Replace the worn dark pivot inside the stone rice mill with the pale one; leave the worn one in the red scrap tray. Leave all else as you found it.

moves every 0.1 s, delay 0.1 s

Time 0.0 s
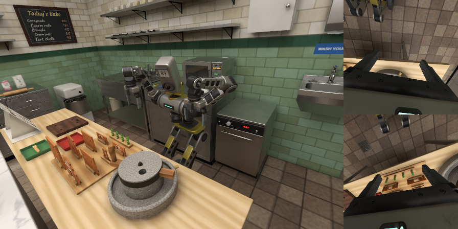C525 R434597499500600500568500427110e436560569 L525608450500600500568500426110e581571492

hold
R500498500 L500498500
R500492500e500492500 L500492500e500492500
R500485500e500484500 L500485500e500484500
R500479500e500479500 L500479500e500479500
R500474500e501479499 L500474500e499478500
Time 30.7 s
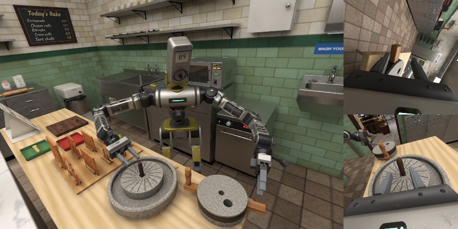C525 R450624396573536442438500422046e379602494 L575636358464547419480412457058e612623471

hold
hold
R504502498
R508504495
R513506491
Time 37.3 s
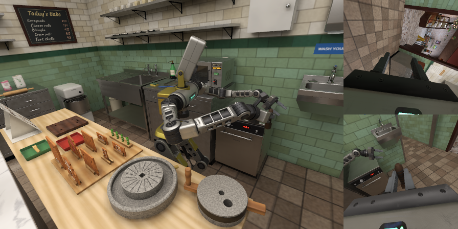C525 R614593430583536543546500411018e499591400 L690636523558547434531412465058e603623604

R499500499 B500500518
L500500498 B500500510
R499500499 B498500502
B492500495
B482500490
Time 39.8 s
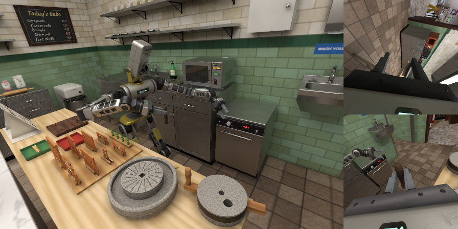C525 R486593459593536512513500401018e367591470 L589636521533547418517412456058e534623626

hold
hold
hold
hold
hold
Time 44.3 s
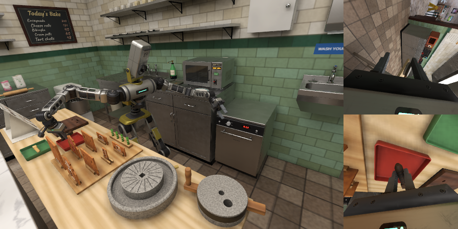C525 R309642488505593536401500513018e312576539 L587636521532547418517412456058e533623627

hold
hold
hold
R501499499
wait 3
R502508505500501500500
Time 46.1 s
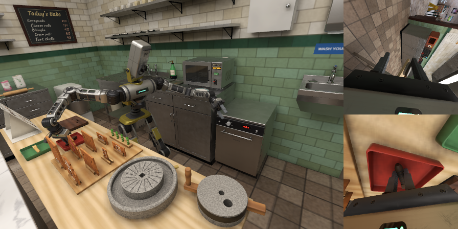C525 R311654491505593535401500514018e311580540 L587636521532547418517412456058e533623627

R500500500500500500528
hold
hold
hold
R500498500
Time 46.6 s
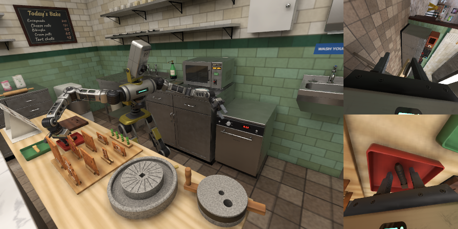C525 R311655491505593535401500514046e311580540 L587636521532547418517412456058e533623627

R500490500
R498482499500499500500
R490478497500494500500
R481478493500487500500
R470485487500479500500e501500489
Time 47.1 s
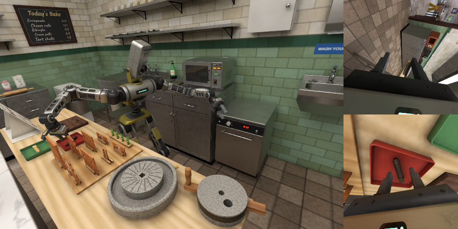C525 R308647490503594535400500508046e312577540 L587636521532547418517412456058e533623627

R461493483500473500500e501503484
R457497482500471500500e501503483
R457498482500470500500e502502485
R457498481500469501500e502503485
R456498480500469501500e502505485
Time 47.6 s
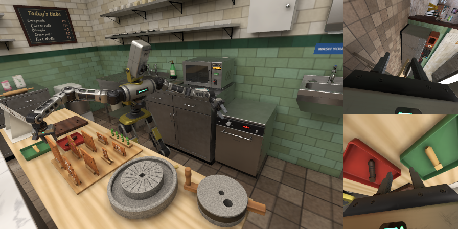C525 R286643481486594532409501458046e312578533 L587636521532547418517412456058e533623627

R457499481500470501500
R460501482500472501500
R472507487500480501500
R486513493500490500500
R494510497499496500500
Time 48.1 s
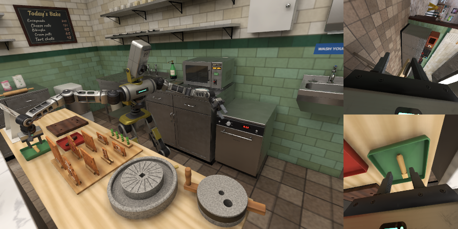C525 R267644473472593523437501422046e313581525 L587636521532547418517412456058e533623627

R498504499
hold
hold
R501504500
R501509500
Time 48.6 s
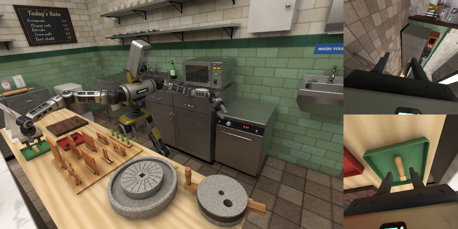C525 R267647473472593522439500421046e313582525 L587636521532547418517412456058e533623627

R501513500500501500500
R500514501
R500513501
R500510501
R500507500
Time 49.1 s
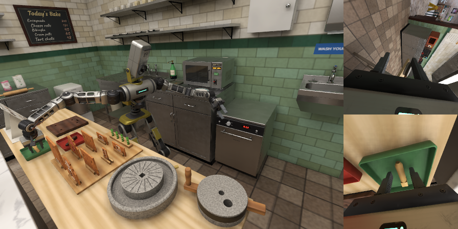C525 R267653473472593522438500421046e313584524 L587636521532547418517412456058e533623627

R500504500
hold
hold
R500500500500500500460
R500500500500500500460
R500500500500500500460
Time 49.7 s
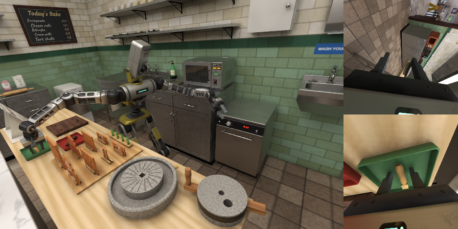C525 R267655473472593522438500421044e313585524 L587636521532547418517412456058e533623627

R500500500500500500482
hold
R500495500
R500489500e499499502
R500480500e500494504
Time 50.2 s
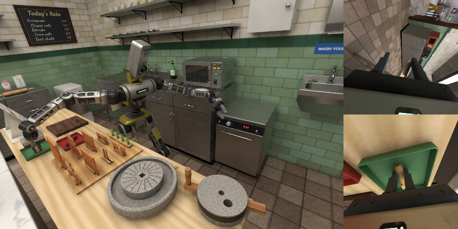C525 R267653473472593522438500421018e313584524 L587636521532547418517412456058e533623627

R500473500e500491503
R500473500e501491503
R500479500
R500489500
hold
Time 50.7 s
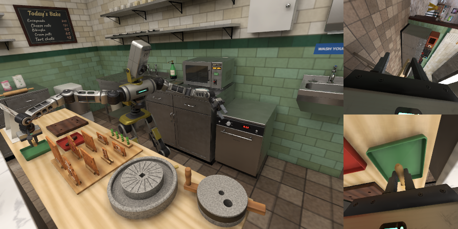C525 R267641473472593522438500421018e313581526 L587636521532547418517412456058e533623627

hold
R500500500
hold
R503497500
R508492500499499498500
R518483499497498495500
R529473499494497492500
R537466499493497489500
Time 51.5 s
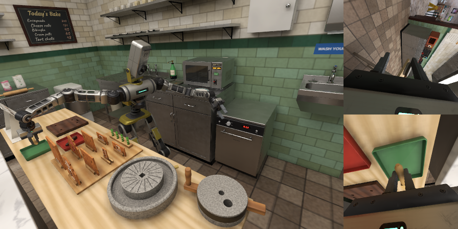C525 R271637473475595520439500420018e313578528 L587636521532547418517412456058e533623627

R541465498492497488500e498493520
R545466497492496487500e498498518
R547468498492495486500
R549470498492495485500
R551473498492496485500
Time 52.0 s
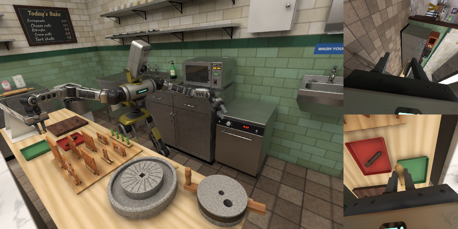C525 R293619471495600503446500416018e313575539 L587636521532547418517412456058e533623627

R553475498492495484500
R554477498492495483500
R556479498492495482500
R557480498492494482500
R558481498492494481500
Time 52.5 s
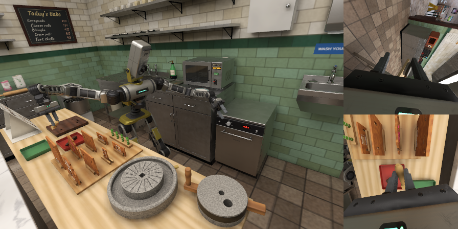C525 R322606470523597488453501411018e312577544 L587636521532547418517412456058e533623627

R559481498493495481500
R558480498493495481500e497519493
R558480499493494481500
R558481499494494482500
R557483499495494483500
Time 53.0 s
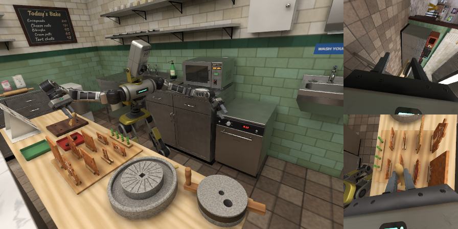C525 R353595469555581479463501407018e310586542 L587636521532547418516412456058e533623627

R557485499496494484500
R557488498496494486500
R557491498497494488500
R556494498497494489500
R555497498498495491500
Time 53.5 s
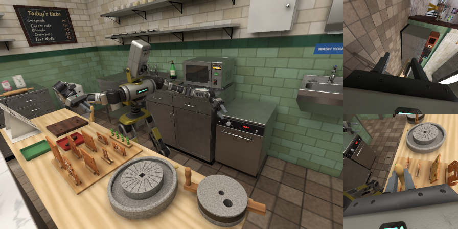C525 R384588467576562481475502403018e311590532 L587636521532547418517412456058e533623627

R556500497499495492500
R556503496499494494500
R556504496499494495500
R556505496499494495500
R556505497499494495500
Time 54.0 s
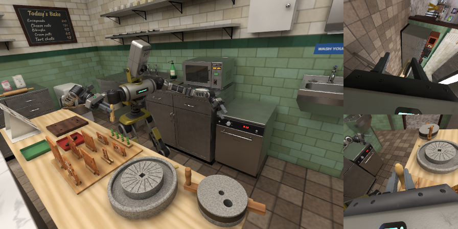C525 R414588465585551488486502401018e316589514 L587636521532547418517412456058e533623627

R556506496500495496500
R556506496500495496500
R555506496499495495500
R555505496499494495500
R556505495500494496500
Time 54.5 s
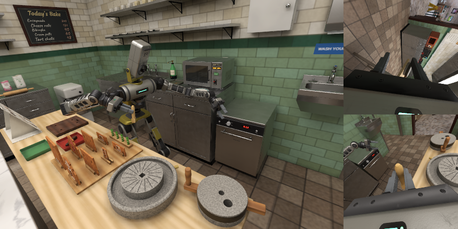C525 R444591463590544498497501400018e332591491 L587636521532547418517412456058e533623627

R556506495500495496500
R554506496500495496500e545508475
R552506497500495496500e546508480
R544504497500496497500e541506485
R531504497500497498500
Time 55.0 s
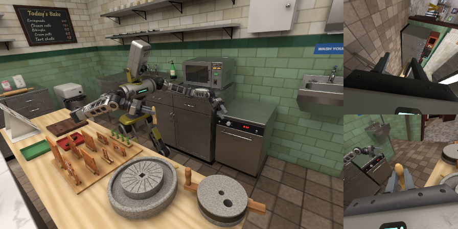C525 R474593461593537508508501400018e357597475 L587636521532547418517412456058e533623627

R516502497
R506502498500500499500
hold
R500500500
hold
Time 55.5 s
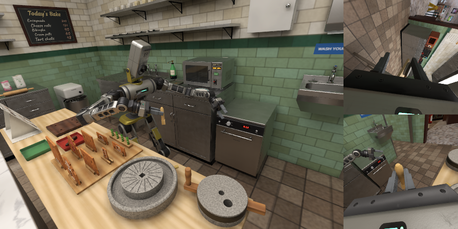C525 R482594460593534511511501401018e365599472 L587636521532547418517412456058e533623627

B503500501
B509500504
B518500509
B528500514
B537501519
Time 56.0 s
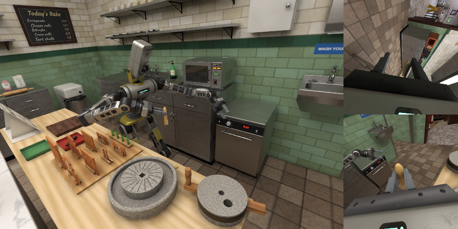C525 R488594458593534512513501401018e369599468 L592636520534547418517412457058e535623626

B544501523
L501501501 B551501526
B557501529
B562502531
B566502533
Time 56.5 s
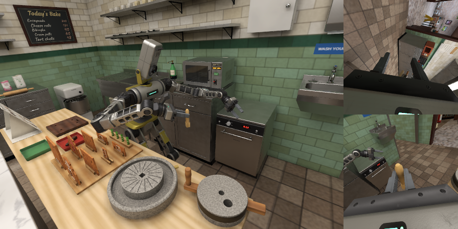C525 R520594446591534521522501402018e398599447 L618636519542547422521412458058e550623619

R501500501 B568502534
B568502535
B568503535
B566503534
B563502532
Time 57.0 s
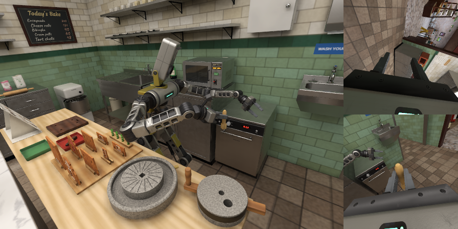C525 R566594437588534533535501406018e445599421 L653636521551547428527412462058e572623611

B558501530
B553501527
B546501523
B538501519
B530501515
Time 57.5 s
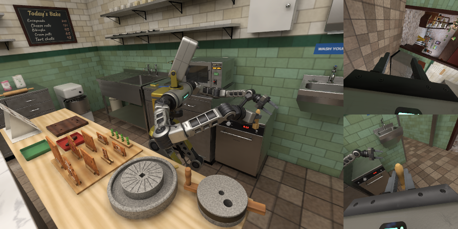C525 R603595433584535542544502410018e485599405 L681637526558547434531412464058e592623607

R498499499 L499499499 B521500511
B511500506
B503500500
B500500493
B499500484
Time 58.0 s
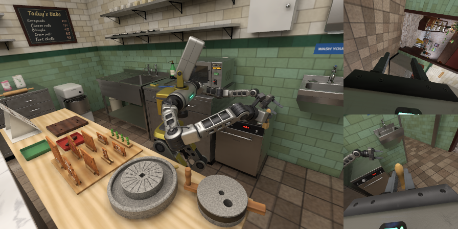C525 R612594432583534544546501411018e499599400 L687636527560547435531412465058e598623606

B500500475
L500500499 B500500467
R499500499 B501500459
L500500499 B501500452
B500500445
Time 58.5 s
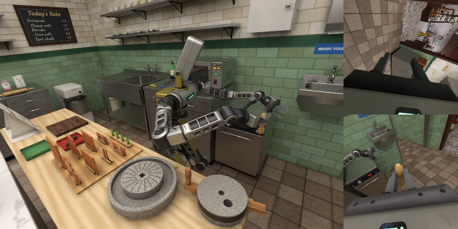C525 R599594419588534534535501406018e485599401 L686636504552547428527412462058e605623596

L500500499 B500500439
B500500433
B500500428
R499500500 B500500424
L499499500 B500500421
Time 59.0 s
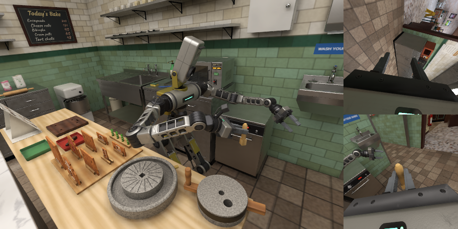C525 R569594399593534511511501401018e455599409 L674637459532547418517412456058e618623569

B500500419
B500500418
R500500500 L500500500 B500500418
B500500419
B500500421
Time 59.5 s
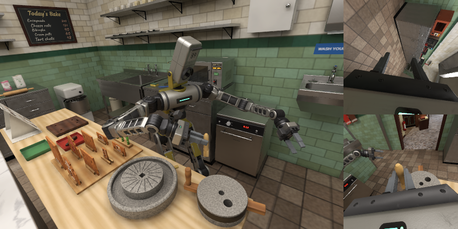C525 R525594385592534482480501402018e420599429 L644636410506547412503412453058e624623532

B500500424
B500500427
B500500432
B500500437
R501500500 B500500443
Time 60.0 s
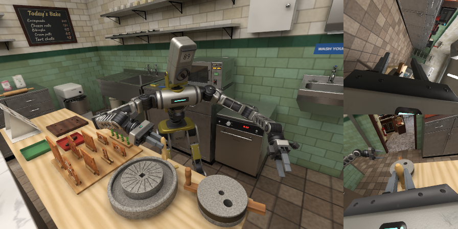C525 R484594384584534457454501411018e395599456 L605636376481547414490412454058e620623497

L501500501 B500500449
B500500457
B500500465
R501500500 B500500473
L501500500 B500500481
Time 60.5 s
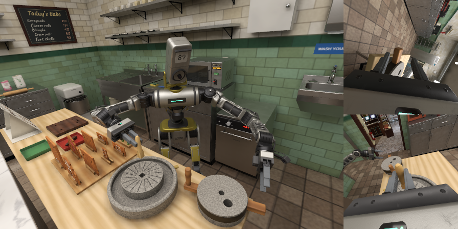C525 R460594389575534444440501420018e384599477 L578636361467547418482412457058e612623476

B500500490
R502499499 L502500501
hold
R500500500
hold
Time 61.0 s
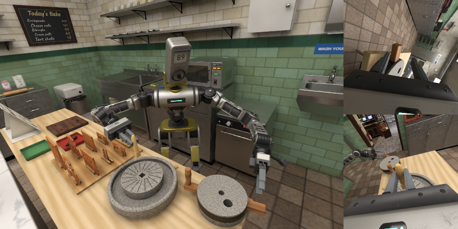C525 R457594390574534442438501422018e382599481 L575636359465547419481412457058e611623473

hold
hold
R502512499
R504525498
R505534498499499500500
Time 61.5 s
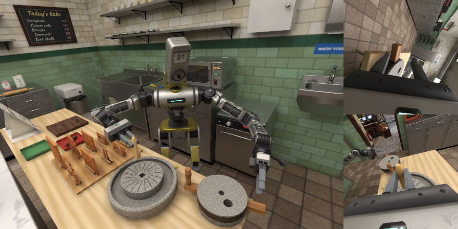C525 R457598390574535442438501422018e382599481 L574636359465547419481412457058e610623473

R504537498
R503535498
R501529499
R500520500
R500512500
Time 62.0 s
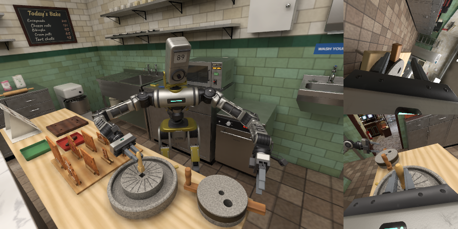C525 R459615389574534442439501421018e382606482 L574636359465547419481412457058e610623473

R500505500
R500502500
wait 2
R500501500
R499503500500499501500
R499506501500498501500
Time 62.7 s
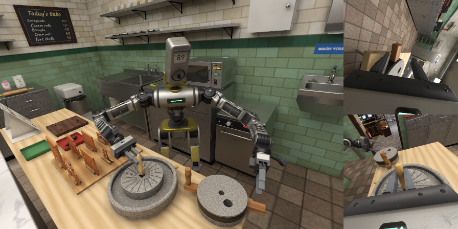C525 R459618389574534442438501421018e382608483 L574636359465547419481412457058e610623473

R500507501
R500506500500499500500
R500506500
R500505500
R500503500
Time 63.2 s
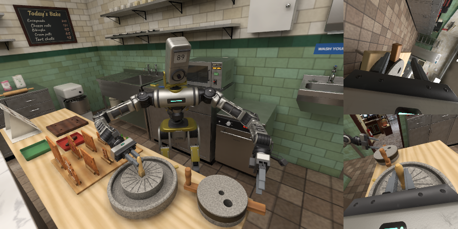C525 R459621389575535444440500420018e383609483 L574636359465547419481412457058e610623473

R500501500
hold
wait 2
R500502500
R500504500
R500507500
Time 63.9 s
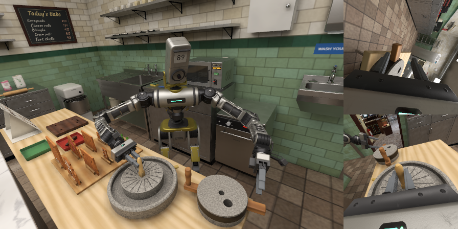C525 R459622389575535444440500420018e383610483 L574636359465547419481412457058e610623473

R500509500
R500510500
R500510500
R500508500
R500505500
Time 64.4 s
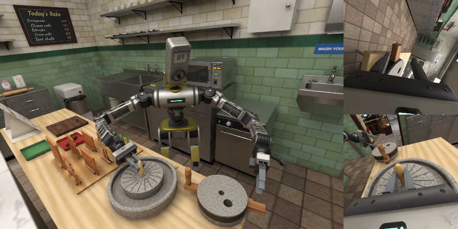C525 R459627389575535444440500420018e383612483 L574636359465547419481412457058e610623473

hold
hold
R500502500501500500528
hold
hold
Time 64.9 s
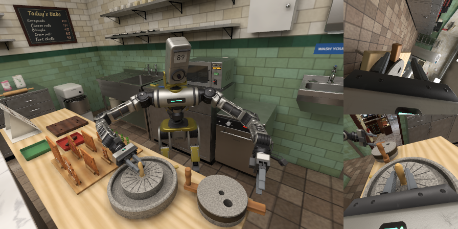C525 R459628389575535444440501420041e383612483 L574636359465547419481412457058e610623473

hold
R498498501 L500502499
R494495504 L501507497500501500500
R491488507500500501512 L501510496500502500500
R491481510501501502500 L500511496500502500500
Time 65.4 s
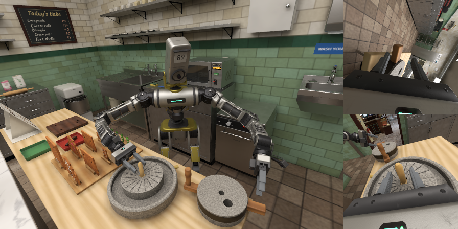C525 R457627390575535444440501420046e382611484 L575638358464547419481412457058e610623472

R497475510502503505532 L500509497500502500500
R508472507503505510500
R521475503504507514523
R531482501504509518500
R536492500503510521500
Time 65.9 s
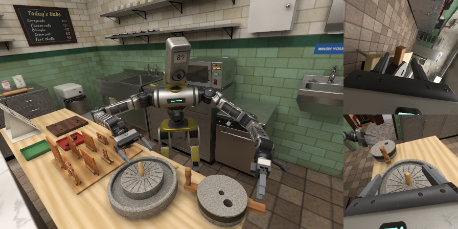C525 R462614394563550441434494425110e381601483 L575641357462547420480412458058e609624471

R538500500502511524500
R539505500501511525500e545477453
R539507500500510525500e554474455
R538508501499508526500
R539509501498506527500
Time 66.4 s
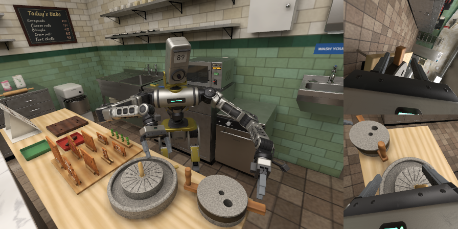C525 R483615393522572434431464438110e401590459 L575641357462547420480412458058e609624472

R540509501497505528500
R540509502495504528500
R541509502494502528500
R541510501494500527500
R537511500495499525500
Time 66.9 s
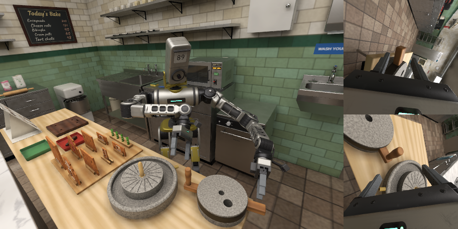C525 R504620393479567429455429446110e440580445 L575641357462547420480412458058e609624471

R529513497495498520500
R518514493496498513500
R506515491498499506500
R500512493
hold
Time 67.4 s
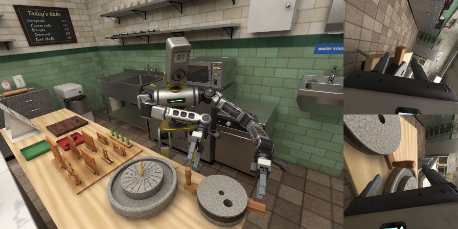C525 R514627390464555425477416451110e465583447 L575641357462547420480412458058e609624472

hold
hold
hold
R498502496 L499503496
R496505492 L497506491501500501500
R493511486 L496507489
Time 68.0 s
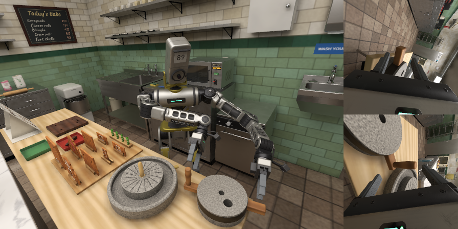C525 R514628389464555424477416451110e465584447 L575642357462547420480412458058e608625471

R491514481501499500500 L495506489
R491515479 L496506489
R491516480 L495506489
R492516481 L496506490
R492514482 L496505492
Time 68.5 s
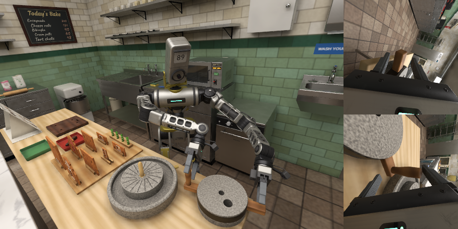C525 R509635380464556425477417449110e463588446 L572645351462547420480412457058e602625466

R494511485 L497504494
R495508488 L498503495
R497506492 L498502496
R498504495 L499501497
R499502498
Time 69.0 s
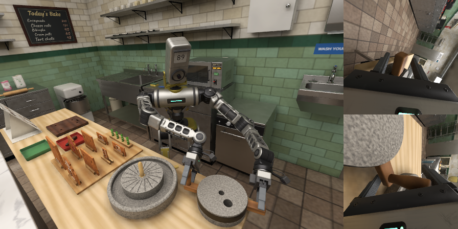C525 R506641372465556425477417449110e463592446 L570647347462547420480412457058e598626463

hold
R500500500500500500460 L500500500500500500460
R500500500500500500460 L500500500500500500460
R500500500500500500490 L500500500500500500460
R500500500500500500490
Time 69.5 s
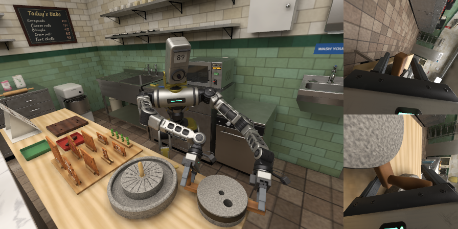C525 R506641371465555425477417450105e463593446 L570647347462547420480412457058e598625462

R500500500500500500490 L500501500500500500460
L500500500500500500490
L500500500500500500490
L500500500501500500490
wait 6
R500500501
hold
hold
R500498501 L500497499
R500494501 L499493500
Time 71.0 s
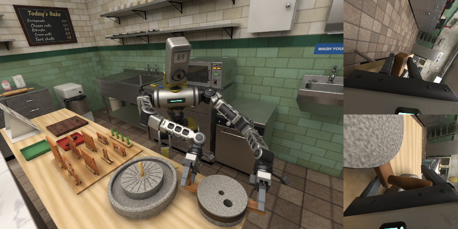C525 R506641371465555425477417450105e463593446 L570647347462547420480411458036e598626463

R496486502 L496486501
R491477503 L490476502
R481465505499500500500 L481465506500499500500
R474456506 L475453508
R472450510496499500500 L473447512497499501500
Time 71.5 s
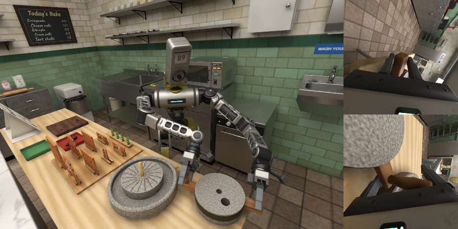C525 R502638372465558426477418447105e458589445 L567645348463550422479413455036e599624463

R472453510 L473451513498499501500
R471456510 L472455512
R469459509497499501500 L470458512498499502500
R468459509 L469459512
R468460510 L469459513499499501500
